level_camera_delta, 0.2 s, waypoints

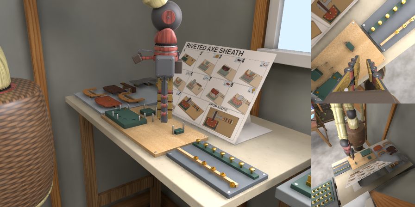R 28 290 771, 0 100 0, -8 0 -100, 20. Base. Camera 371, 0 32 95, 100 0 0

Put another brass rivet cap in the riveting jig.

R515500475499519500500
